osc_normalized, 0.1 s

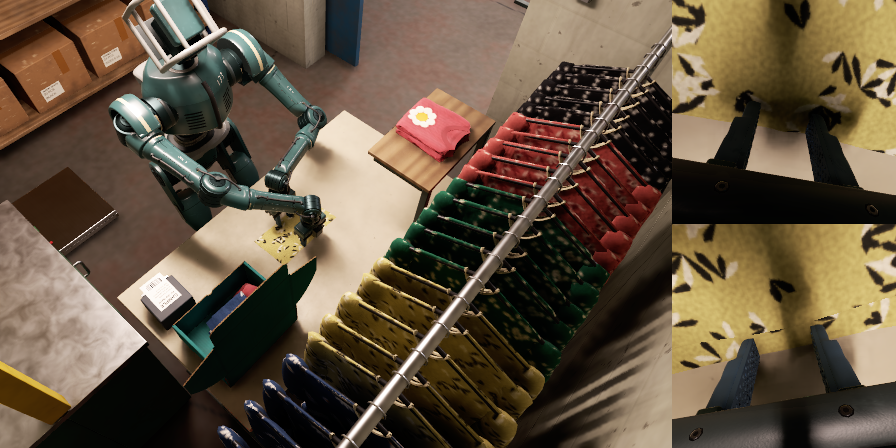R 532 13 14, -7 0 -100, 0 100 0, 46. L 409 12 14, 7 0 -100, 1 -100 0, 41. Base. Camera 1163 -617 1501, -34 42 -84, 75 66 3

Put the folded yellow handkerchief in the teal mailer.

[0.000, 0.000, 0.000, 0.000, 0.000, 0.000, 0.28, 0.000, 0.000, 0.000, 0.000, 0.000, 0.000, 0.29, 0.000, 0.000, 0.000]
